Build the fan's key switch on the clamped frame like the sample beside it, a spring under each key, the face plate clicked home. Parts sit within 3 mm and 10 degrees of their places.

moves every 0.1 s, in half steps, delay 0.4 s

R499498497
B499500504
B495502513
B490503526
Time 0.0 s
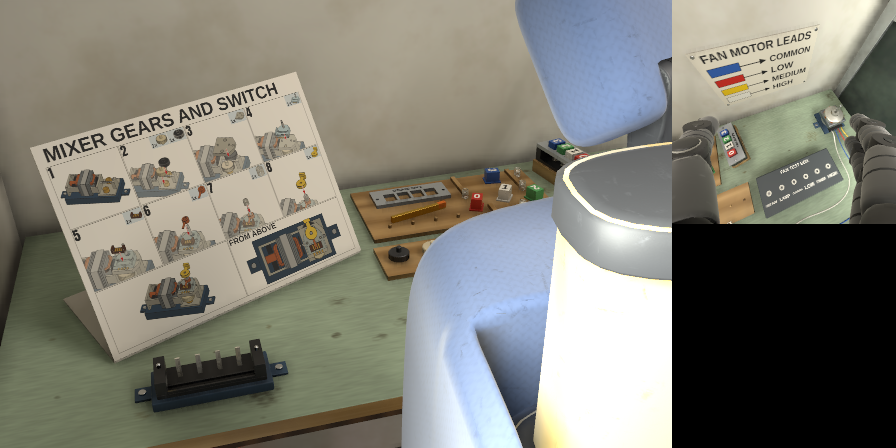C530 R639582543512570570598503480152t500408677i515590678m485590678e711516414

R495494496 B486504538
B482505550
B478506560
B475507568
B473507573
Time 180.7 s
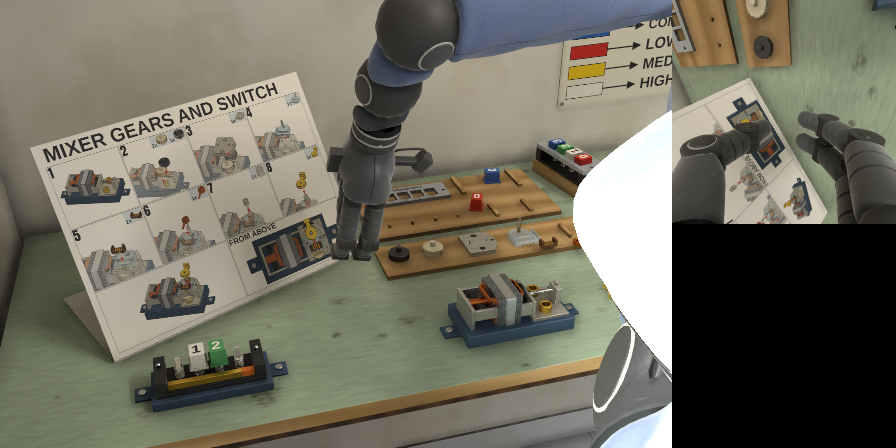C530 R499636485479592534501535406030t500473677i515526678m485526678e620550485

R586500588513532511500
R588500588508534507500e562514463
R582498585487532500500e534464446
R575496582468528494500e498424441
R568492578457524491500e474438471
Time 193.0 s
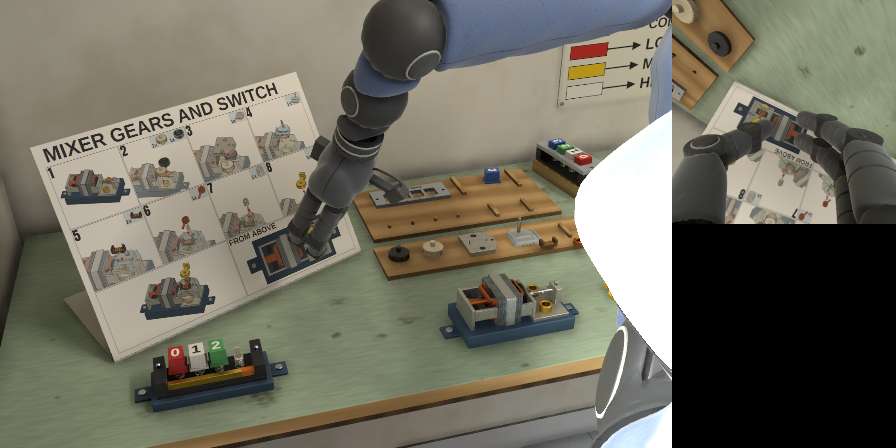C530 R489635486472588538446519418026t500475677i515524678m485524678e611555491

R582498578517522505500e578506459
R589500584515522505500e578524466
R592498588510522503500e570522465
R591496589500524500500e558516468
R591496591487524496500e543508471
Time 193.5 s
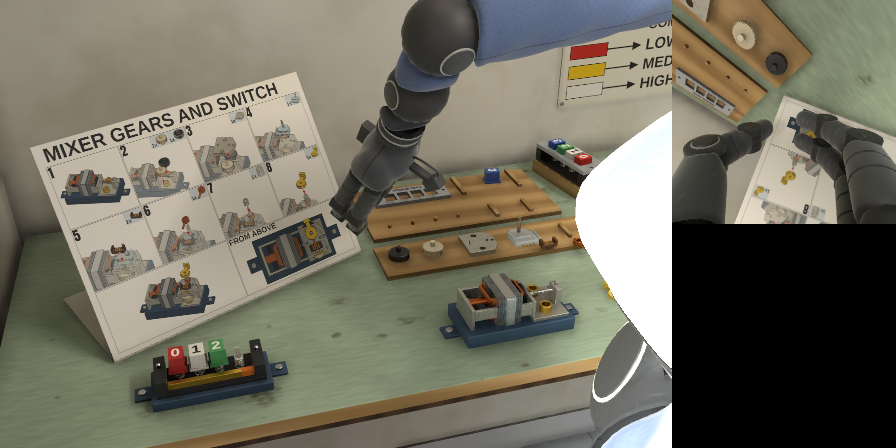C530 R507635505477582552432524431026t500475677i515524678m485524678e634547475

R587496590473522494500e513468464
R581494588461520492500e489452474
R580492586454518492500
R579498588450518493500
R579504588450518493500
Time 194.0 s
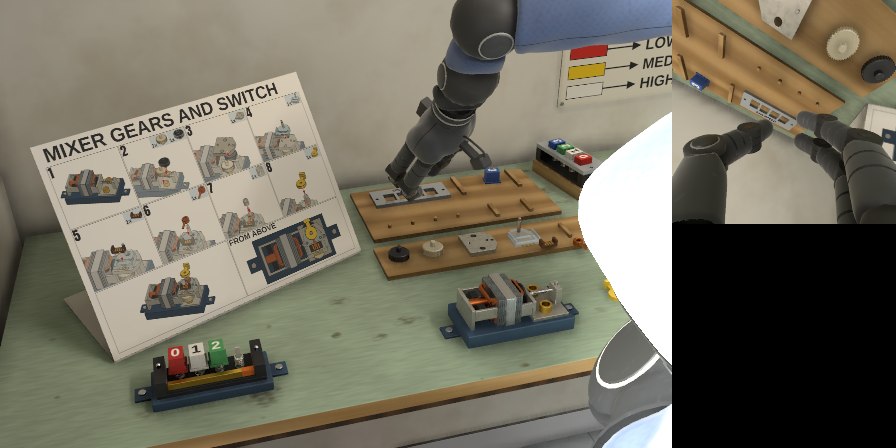C530 R529636527485582555420523445026t500475677i515524678m485524678e647550468

R574508580458516495500
R563516566470514497500e437494539
R551526550482512498500e441478521
R534532532492508498500e449470509
R519532514499504497500e463476503
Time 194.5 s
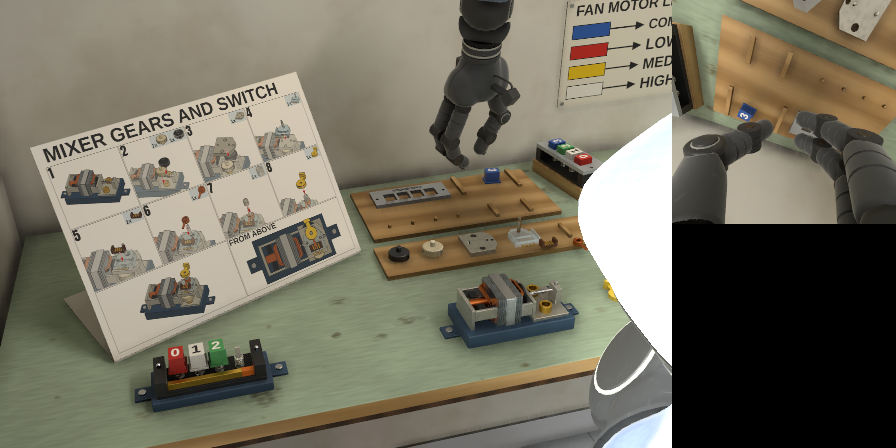C530 R551637550498599517412506452026t500475677i515524678m485524678e639543469

R507526504e480488502
Re492498504
hold
hold
hold
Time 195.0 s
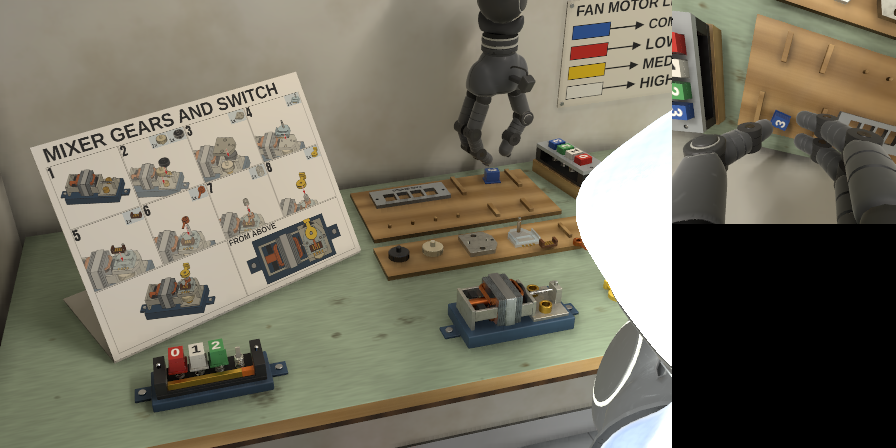C530 R563645562500600499408500460026t500475677i515524678m485524678e624536473

hold
hold
hold
R501496496
hold
hold
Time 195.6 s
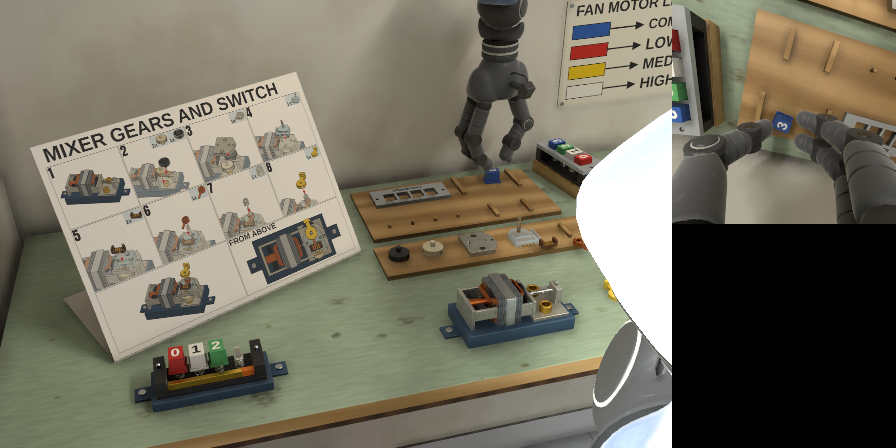C530 R563646562500600500408500460026t500475677i515524678m485524678e625536472

hold
R501506498500502500500
R501514496500504500500
R503518497
R503518499
R501516498
R501516496
R501512496
R503508499
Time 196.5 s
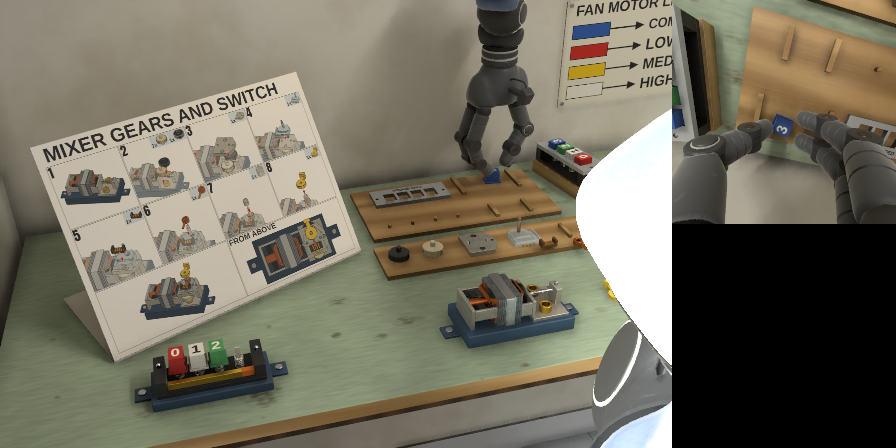C530 R563649562500600500408500461026t500475677i515524678m485524678e625537473

hold
hold
hold
Rt500505499m500493500
hold
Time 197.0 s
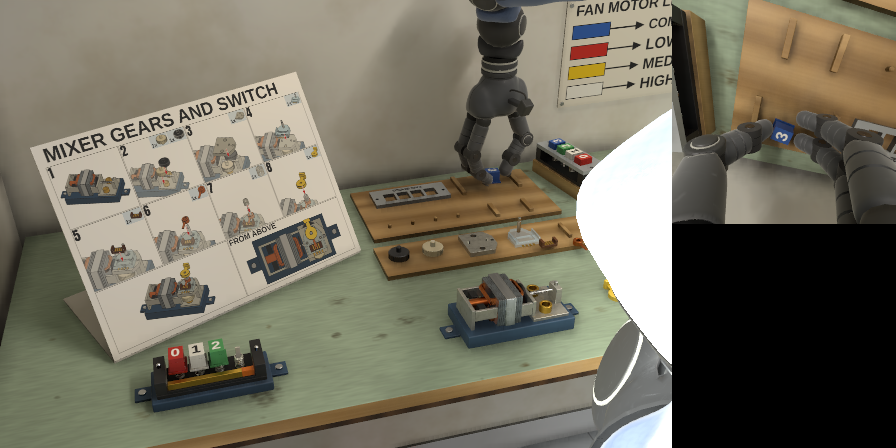C530 R563654562500600500408500461026t500475677i515524678m485524678e626540475

Rt500504500m500492500
Rt500503500m500493499
Rt500504500m500492499
Rt500506499m500491499
Rt500508498m500491498
Rt500509497m500489497
